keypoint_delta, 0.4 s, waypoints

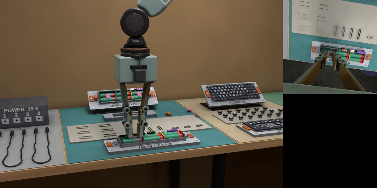R -21 366 1005, -1 100 0, 96 1 28, 22. Base. Camera 421, 0 24 97, 100 0 0

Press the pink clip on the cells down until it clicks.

R501496500497499499506499502 B500500500
